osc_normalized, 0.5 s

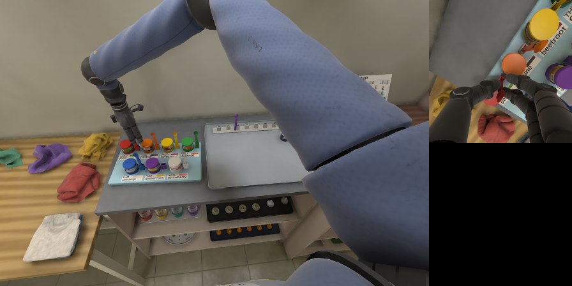R 841 177 102, 6 -1 -100, -95 -32 -5, 3, tips 0 -11 176, 15 20 178, -15 10 175. Base. Head -15 46. Camera 136 -23 720, 67 -18 -72, -26 -97 0

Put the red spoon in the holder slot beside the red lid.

[0.000, 0.000, 0.000, 0.000, 0.000, 0.000, 0.80, 0.000, -0.056, 0.001, 0.000, 0.006, 0.000, 0.000, 0.045, 0.011, 0.000, 0.000, 0.000, 0.000, 0.000]
